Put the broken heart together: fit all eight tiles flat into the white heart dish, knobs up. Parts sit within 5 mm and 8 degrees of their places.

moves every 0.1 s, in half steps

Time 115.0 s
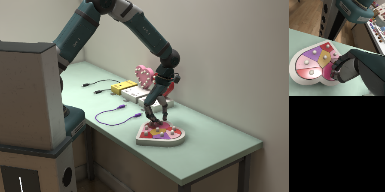C522 R512685632532594491406530487011t515534624i524559626m507561625e464566616

hold
Rt500499500
R500498500
R500492500
R500484500t500494500i500506499m500506500
R500464500t500482500i500518499m500517500
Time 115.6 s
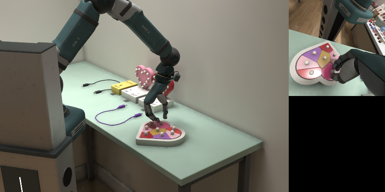C522 R512682632532594491406530487018t515530624i524563625m507564625e463566616

R500446500t500474500i499525500m500526500
R498436499i500521500m500520500
R500434500m500512500
R502434501
R500440500
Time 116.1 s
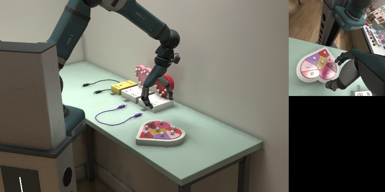C522 R513665632532594491406531487066t515506624i524587625m507588625e456560612

R499458502
R499476502
hold
R500498500
hold
